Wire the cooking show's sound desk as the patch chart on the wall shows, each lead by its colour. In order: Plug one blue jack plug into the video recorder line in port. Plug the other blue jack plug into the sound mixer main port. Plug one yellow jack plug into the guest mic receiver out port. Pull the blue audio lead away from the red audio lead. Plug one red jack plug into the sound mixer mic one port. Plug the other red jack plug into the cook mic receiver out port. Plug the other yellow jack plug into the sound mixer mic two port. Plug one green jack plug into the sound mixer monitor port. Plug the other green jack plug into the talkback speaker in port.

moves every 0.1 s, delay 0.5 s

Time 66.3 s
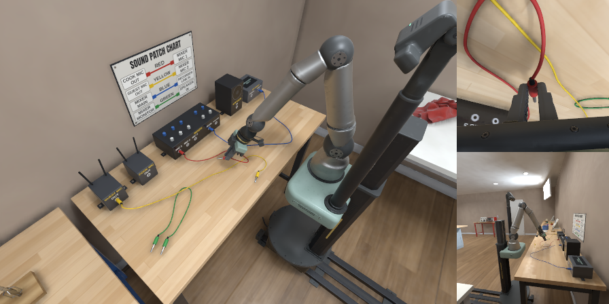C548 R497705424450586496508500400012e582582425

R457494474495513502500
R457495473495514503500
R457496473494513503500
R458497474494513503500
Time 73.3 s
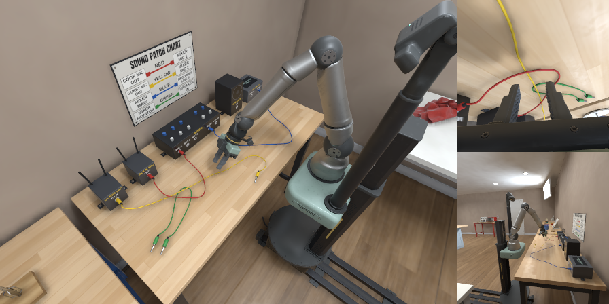C548 R492700409454582466548490413034e580584434

R538506506503482500500
R537506506503482500500
R537506507503483500500
R537506507503483500500
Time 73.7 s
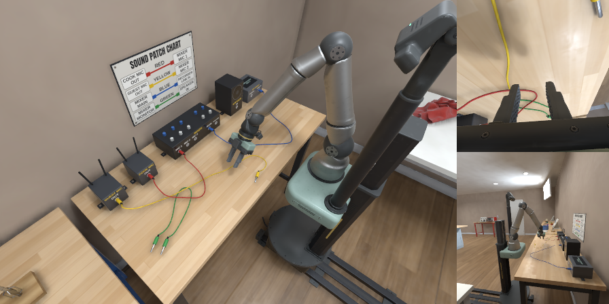C548 R509702412464583458570495429034e587582435

R532506506503485500500
R524505504502489500500
R514502502501493500500
R506501501
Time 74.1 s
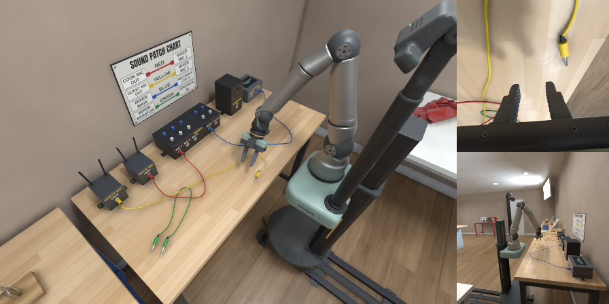C548 R526704415475585454587498450034e592581434

hold
hold
hold
R498509495501498499500
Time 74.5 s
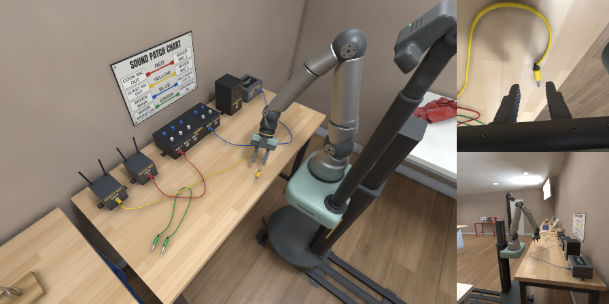C548 R537706417483586452594500466034e595580433

R496518489501496499500
R496520488500496500500
R497519489500497500500
R498517491
R498513493
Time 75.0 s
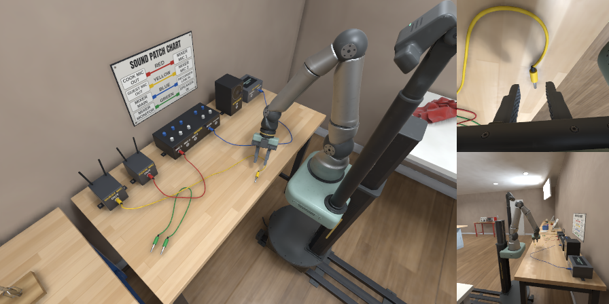C548 R537706417483586452594500467034e595580433

R499506496
R499502499
hold
hold
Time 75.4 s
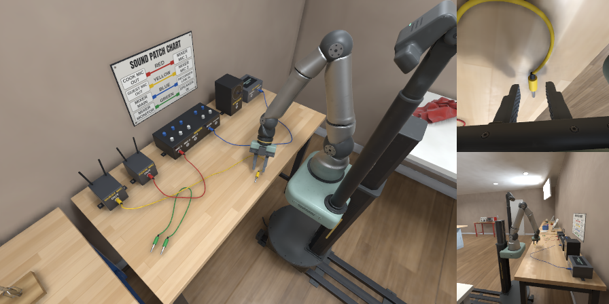C548 R536716412487587452596499472034e584585442

R500500500500500500466
hold
hold
hold
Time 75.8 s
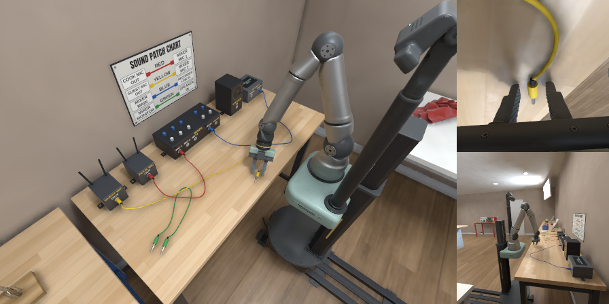C548 R535718410487587452596500472034e583586444

R500498500
R500492500
R499485500
R496480498
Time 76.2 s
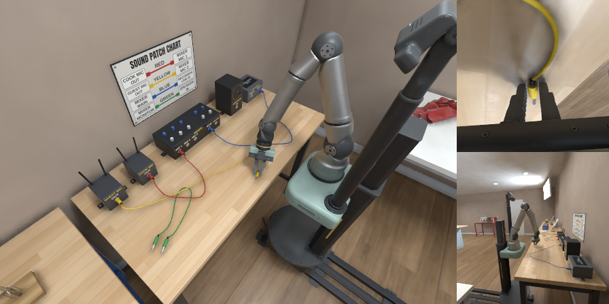C548 R535718410487587452596500472012e583586444

R493478498
R492481498
R493485498
R496492498
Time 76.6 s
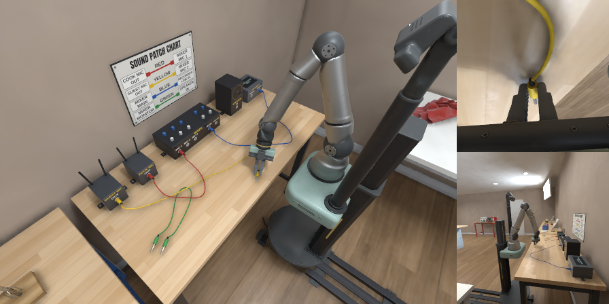C548 R535717410487587452596500472012e584585442

hold
hold
hold
R495499502500504500500
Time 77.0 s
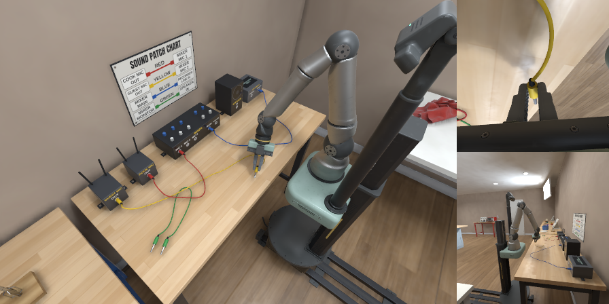C548 R532707410487587453596500472012e591581433

R489497504500509500500
R483496506500514500500
R479495507500517501500
R478495507500518501500
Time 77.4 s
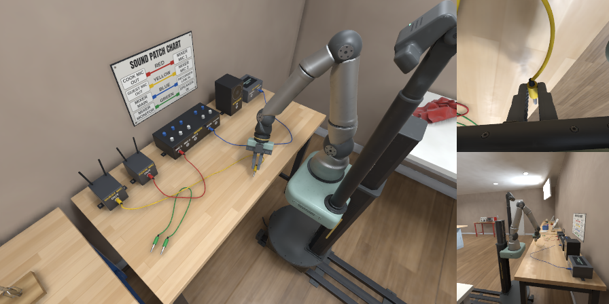C548 R532706409487587452596500472012e591581433

R478495507500518500500
R478495508500518500500
R478495508500519500500
R478495508500519500500
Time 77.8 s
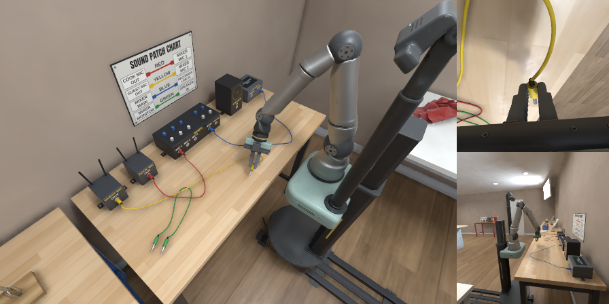C548 R526705411479587455590499457012e591580432

R478495508500518500500
R478496508501518500500
R479496508501519501500
R479497508500518501500
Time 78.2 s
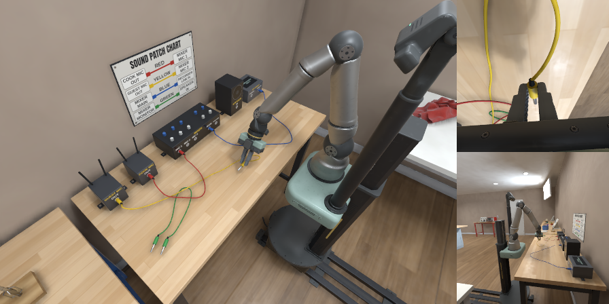C548 R516702414467587463575500433012e591580431

R479498509500518500500
R478498508500518500500
R479499508500518500500
R480500509500519500500
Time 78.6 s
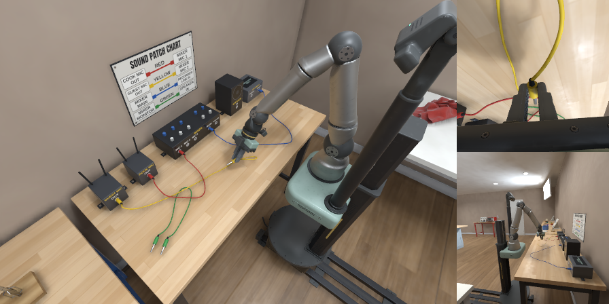C548 R506700418458587474553500415012e589581429

R480500508500519500500
R480501508500519500500
R479502509500519500500
R480502508501518500500
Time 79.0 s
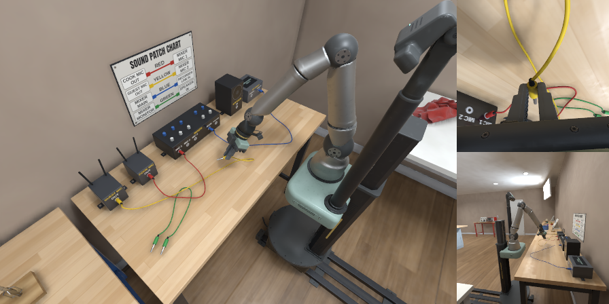C548 R497699421452587486527500404012e584581425

R481501508501518500500
R480501509500519500500
R480503509500519500500
R480504509501518501500
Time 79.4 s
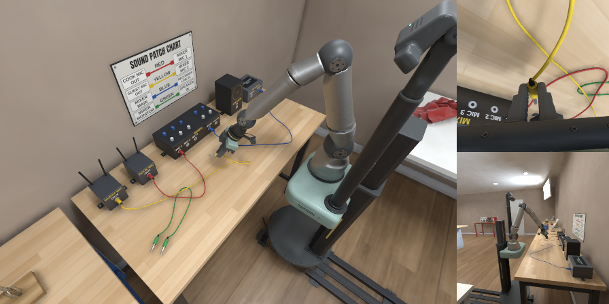C548 R487700425451587500498499400012e577584415

R480506511501518501500
R480512514500517500500
R480516515500514500500
R483517515500512500500
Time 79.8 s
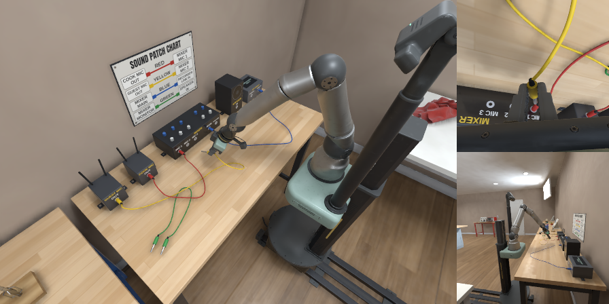C548 R478701429453587514470499405012e568589399

R487515512500509500500e479522490
R492509507e488513494
R498503502500501501500e496504499
hold
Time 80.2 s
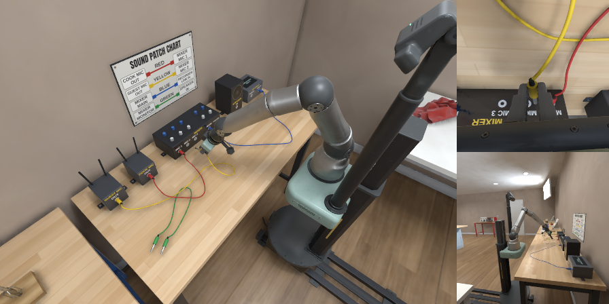C548 R469705434459587527446500416012e557599388

R501500500500500500500
R499500500
R496500504
R492501509500500499500
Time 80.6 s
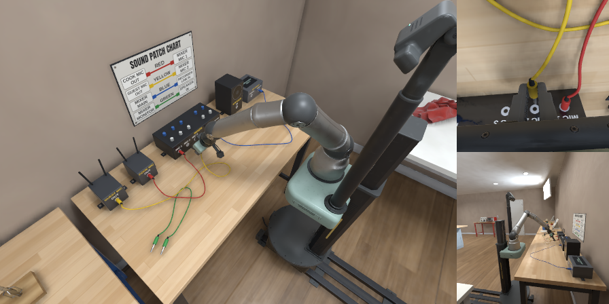C548 R464710438461587531437500422012e551606385

R491501509
R492500507
R493500506
R493500507
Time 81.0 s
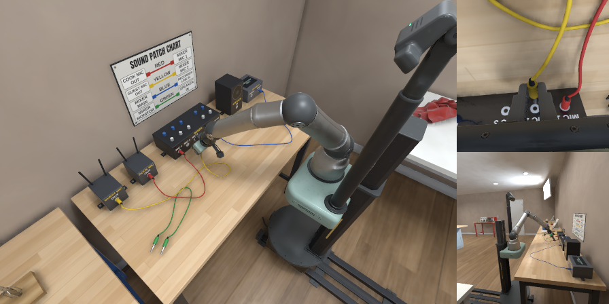C548 R464710439461587531437500422012e551606386

R492500507
R491500507
R490500508
R489500509
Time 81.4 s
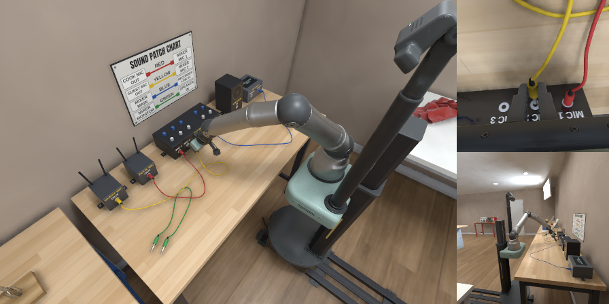C548 R460710443462587531437500422012e548608388

R488500510
R488500511
R490500509
hold
